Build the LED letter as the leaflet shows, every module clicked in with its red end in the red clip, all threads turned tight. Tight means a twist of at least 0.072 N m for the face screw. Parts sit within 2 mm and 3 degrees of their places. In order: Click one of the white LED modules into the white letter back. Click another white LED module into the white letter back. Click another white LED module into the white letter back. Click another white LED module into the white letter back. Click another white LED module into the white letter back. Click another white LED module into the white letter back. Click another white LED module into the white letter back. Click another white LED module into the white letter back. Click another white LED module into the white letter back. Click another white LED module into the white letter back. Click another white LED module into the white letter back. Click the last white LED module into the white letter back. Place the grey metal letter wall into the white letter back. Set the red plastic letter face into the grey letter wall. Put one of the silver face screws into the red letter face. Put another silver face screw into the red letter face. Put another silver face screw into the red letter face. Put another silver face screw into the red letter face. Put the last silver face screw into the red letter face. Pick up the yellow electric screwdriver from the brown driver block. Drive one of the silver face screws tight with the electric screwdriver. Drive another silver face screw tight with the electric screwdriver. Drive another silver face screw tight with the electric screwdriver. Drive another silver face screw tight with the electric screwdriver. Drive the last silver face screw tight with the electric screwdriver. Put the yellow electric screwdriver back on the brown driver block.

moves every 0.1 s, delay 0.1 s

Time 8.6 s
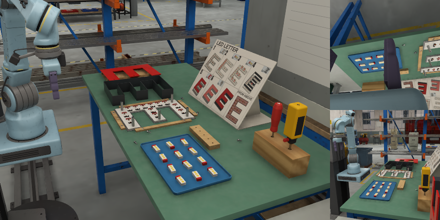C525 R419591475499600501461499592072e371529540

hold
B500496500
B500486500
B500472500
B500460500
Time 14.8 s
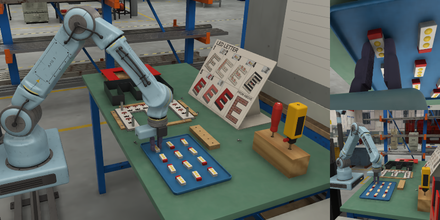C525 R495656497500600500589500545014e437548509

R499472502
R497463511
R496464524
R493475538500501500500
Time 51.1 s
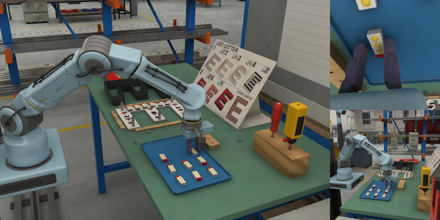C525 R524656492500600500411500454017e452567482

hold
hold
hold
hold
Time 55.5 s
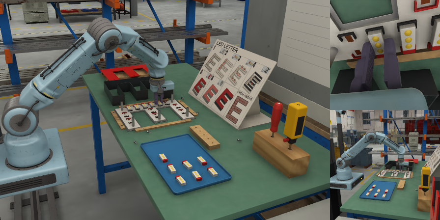C525 R494655592500600500408500461014e449564537

hold
hold
R500505500
R500503500500500501510
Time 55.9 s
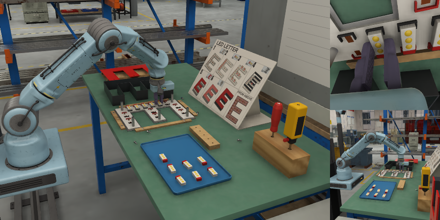C525 R494655592500600499408500461014e448564538

R500502500500500501504
hold
hold
hold
hold
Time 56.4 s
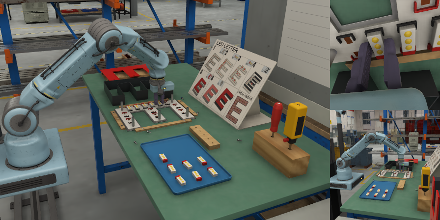C525 R494656592499600499408499461018e449564538

R500486499
R499471498500500500506
R500459493
R502457485
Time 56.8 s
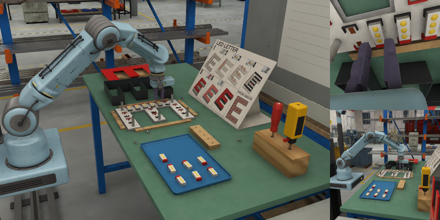C525 R494645591499600499408499461025e445559535

R506472468
R509489454500499500500
R512500446500499500500
R511502446500499500500e498492466
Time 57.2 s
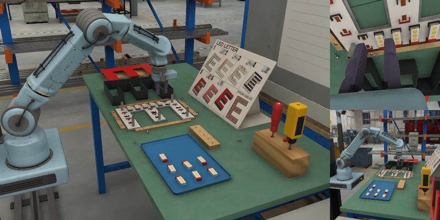C525 R497638574499600500408499461024e442553524

R511502445500499500500
R512502445500499500500
R511501447
R511502445499499500500
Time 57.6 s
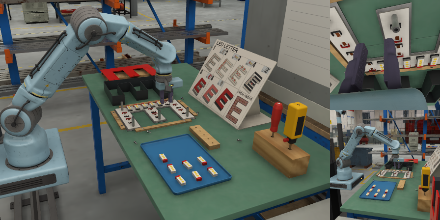C525 R502638550499600500409499459024e440550511

R511502446500498500500
R511502446
R511501446500499500500
R511502446
